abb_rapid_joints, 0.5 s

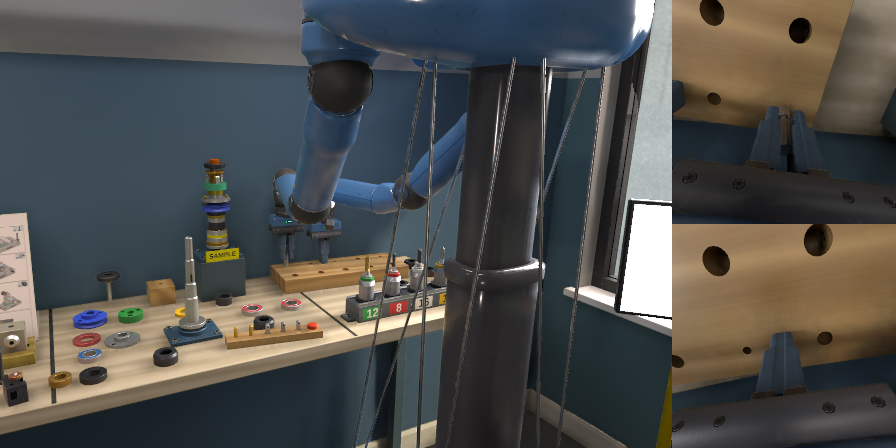R joints -19 38 53 0 -91 24, 618 -32 54, 0 0 -100, 8 100 0, 0. L joints -13 36 61 0 -97 8, 627 89 81, 1 0 -100, 9 100 0, 13. Torso joints 729. Base. Camera -786 686 548, 85 -46 -24, -47 -88 2
T_ROB_R: MoveAbsJ [-18.9,38.0,52.6,-0.1,-90.8,23.7], vmax, fine, tool0;
T_ROB_R: g_MoveTo 0.0;
T_ROB_L: MoveAbsJ [-13.0,35.8,61.4,-0.1,-97.0,8.1], vmax, fine, tool0;
T_ROB_L: g_MoveTo 13.3;
Set_torso [729.0];
Set_base [0.0,0.0,0.0];

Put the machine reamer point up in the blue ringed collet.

T_ROB_R: MoveAbsJ [-18.8,38.1,49.4,-0.1,-87.4,23.7], vmax, fine, tool0;
T_ROB_R: g_MoveTo 0.1;
T_ROB_L: MoveAbsJ [-13.1,36.8,62.4,-0.1,-99.2,8.1], vmax, fine, tool0;
T_ROB_L: g_MoveTo 0.0;
